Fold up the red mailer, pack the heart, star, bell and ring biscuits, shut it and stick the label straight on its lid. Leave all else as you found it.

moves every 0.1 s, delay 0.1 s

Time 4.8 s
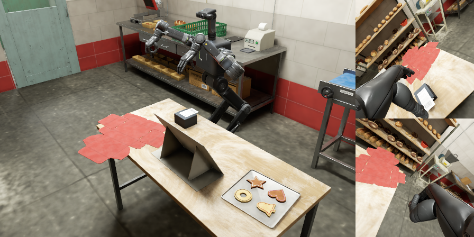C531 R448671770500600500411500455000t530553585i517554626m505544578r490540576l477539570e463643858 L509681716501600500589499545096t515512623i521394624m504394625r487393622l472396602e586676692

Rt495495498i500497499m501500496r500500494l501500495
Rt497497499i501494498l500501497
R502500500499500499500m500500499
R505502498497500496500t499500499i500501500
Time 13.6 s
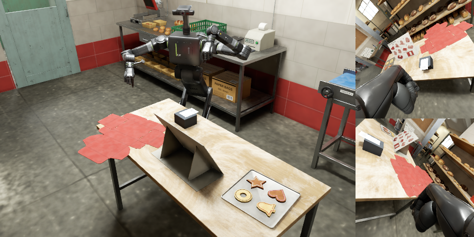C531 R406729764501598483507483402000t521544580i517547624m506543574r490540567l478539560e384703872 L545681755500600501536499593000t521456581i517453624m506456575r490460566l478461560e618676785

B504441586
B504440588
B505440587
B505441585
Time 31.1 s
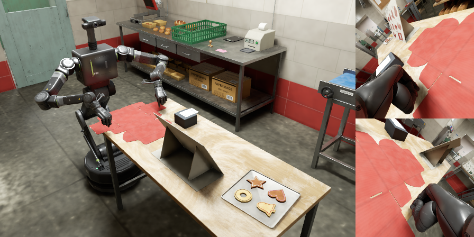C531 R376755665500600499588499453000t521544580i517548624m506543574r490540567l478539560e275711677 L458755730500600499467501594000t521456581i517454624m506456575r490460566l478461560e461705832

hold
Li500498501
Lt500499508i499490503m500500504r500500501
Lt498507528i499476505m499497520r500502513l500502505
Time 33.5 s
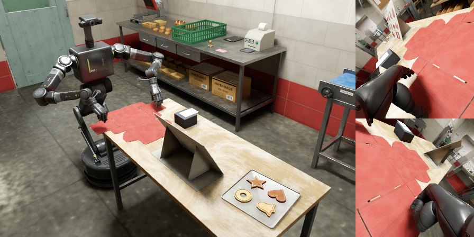C531 R365755681500600499588500453000t521544580i517548624m506543574r490540567l478539560e264711694 L448755746500600499467501594096t516512623i521394624m504394626r488393622l472396602e451705848

hold
hold
hold
hold
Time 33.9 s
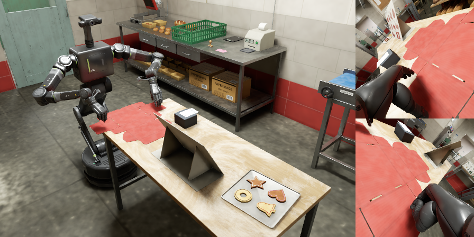C531 R365755681500600499588499453000t521544580i517548624m506543574r490540567l478539560e264711694 L448755746500600499467501594096t516512623i521394624m504394626r488393622l472396602e450705848

hold
hold
hold
hold
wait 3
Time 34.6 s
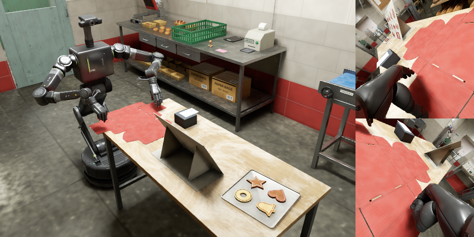C531 R365755681500600499588499453000t521544580i517548624m506543574r490540567l478539560e264711694 L448755746500600499467501594096t516512623i521394624m504394626r488393622l472396602e450705848

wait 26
R504499492506504497500 L477499499496498498500t499489501i500508501m500506499r500506500l500504502
R509499483512508494500 L454498497491496496500t499484501i500514501m500511499r500511500l500508504
R512499478515511492500 L440498496489496495500t500484501i500514501m500511500r500511500l500508504
R512498478515511492500 L441498495489496495500t500488500i500511500m500512500r500511500
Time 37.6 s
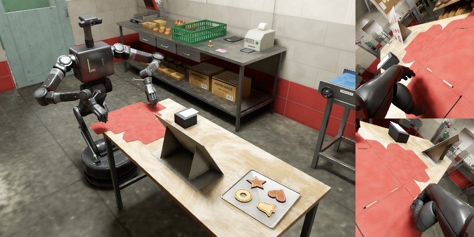C531 R368755677506599510585500447000t521544580i517548624m506543574r490540567l478539560e265712694 L437755745504600491464509593080t515499624i521406626m504402625r488402622l472402605e450708848

R512499479515511492500 L441499495489496495500i500504500m500512500r500512500l501506503
R512499479515511492500 L442498496489496496500i500503500m500505500r500504500l501508502
R512499480515511492500 L443498496489495496500i500499500r500505500l500506502e480537472
R512500480515511492500 L443499496489495495500t500494500i500503500m500499500l500503500e474539468
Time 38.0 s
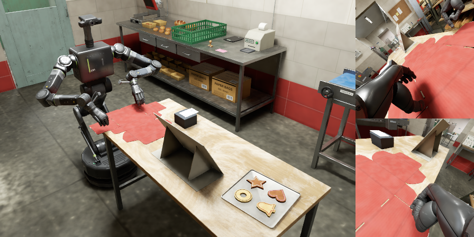C531 R374754669519594529576505435000t521544580i517548624m506543574r490540567l478539560e270714694 L413754742511597477460526588062t515491624i521413626m504413625r488412622l473412610e444720841

R512500480514510492500 L448503496490496495500t500500501i500501500m500502500r500502500l499497499e470539471
R512500479514511492500 L455510496491497496500t500497500i500501500m500502500r500501500l499498499e469535478
R512499480515511493500 L473521497494498498500t500503500i500501500m500503500e478524492
R513499480515511493500 L491529498l500502500e488512504
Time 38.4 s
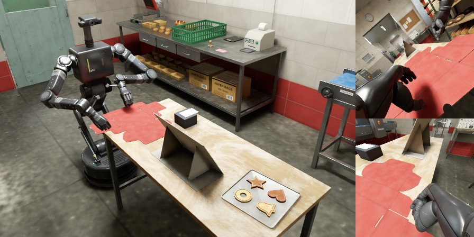C531 R379754661534583544566512426000t521544580i517548624m506543574r490540567l478539560e276716694 L394757739519592465457540581059t515488625i521414626m504414625r488415622l473416611e433736830

R513500481515511492500 L503532498l499497499e495505509
R513500481514511492500 L504529497e497503507
R512501481514511493500 L503518498t500502500l499494498
R513500481514510493500 L501507500
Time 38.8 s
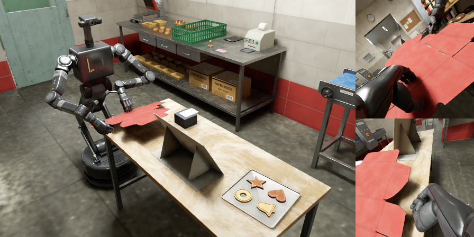C531 R385754653550568554556523421000t521544580i517548624m506543574r490540567l478539560e284718694 L394768738519591463457541580060t515490624i521415626m504416624r488415622l473417611e430739832

R513502481515511492500
R514501480515511492500 Lm500500502
R513501480515511492500
R514501480515511493500
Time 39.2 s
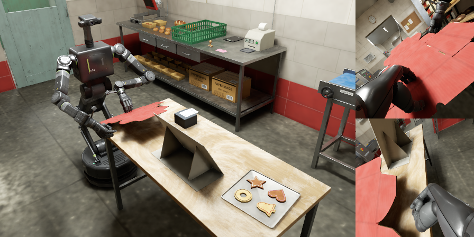C531 R391754645566546559547536419000t521544580i517548624m506543574r490540567l478539560e297718696 L394768738520591463457542580060t515490624i521415626m504416624r488415622l473417611e430740832

R513502481515511493500 L501506500502500501500
R515501484514510493500 Lm501500503
R518501497509507496500
R523500510 Lt500501500
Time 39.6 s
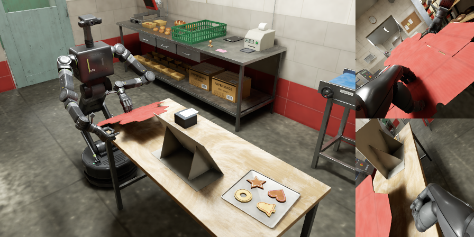C531 R397754639577530557540547421000t521544580i517548624m506543574r490540567l478539560e308714696 L394768738521590463457543580060t515491624i521415626m504416625r488415622l473417611e429740832

R525501518 Lt500501500
R524499518 L501503500m500499502
R515496511 L500484501502501501500
R505493503 L498465501502503499500m500499502
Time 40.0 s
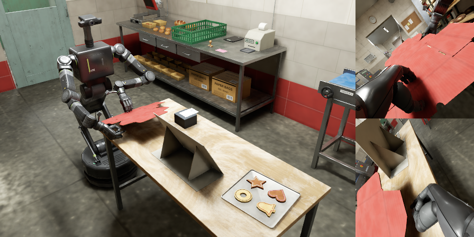C531 R407753646577529556539548421000t521544580i517548624m506543574r490540567l478539560e311717699 L393766738520591464457541580061t515491624i521415626m504415627r488415622l473417611e430740832

R499494500 L498465496502507494500m500500499
L498481491503511489500t500499500e511486484
R498498501i500498500 L499493487504514487500
L500496486503514486500m500500499
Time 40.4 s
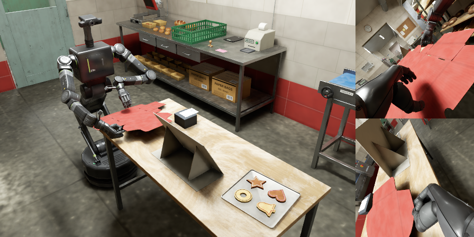C531 R407752645577530556539548421000t521544580i517548625m506543574r490540567l478539560e310718698 L393757736526590464471543586061t515491624i521415626m504416626r488415622l473416611e432736827

Ri500499500 L500497486503514486500
L500497487503514486500
L500496487503515487500
L500497487503515487500
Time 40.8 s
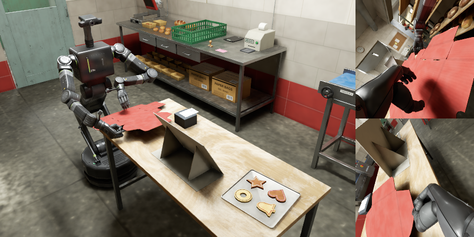C531 R407752645577529556539548421000t521544580i517548624m506543574r490540567l478539560e310717698 L394756730535586462497541591060t515491624i521415626m504416625r488415622l473416611e436731822

L500497487503514487500
L500498487503514486500e508482486
L500497486503514486500
L500498487503514487500
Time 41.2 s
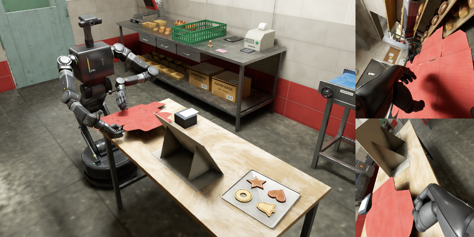C531 R407752645577530556539548421000t521544580i517548625m506543574r490540567l478539560e310718698 L394755724544580458523535591060t515491624i521415626m504416625r488415622l473416611e440725818

L500500487503514487500
L500503487503514486500
L500507487503514486500
L500511487503514487500
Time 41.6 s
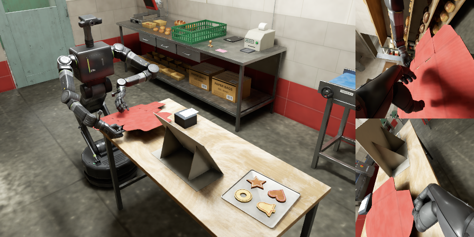C531 R407752645577530556539548421000t521544580i517548625m506543574r490540567l478539560e310718698 L395756718550573453547524585060t515491624i521415626m504416625r488415622l473416611e442718813

L501513487503514487500
L501513487503514487500
L501516490503511490500
R499497502500499498500 L500518494502507494500e498498493
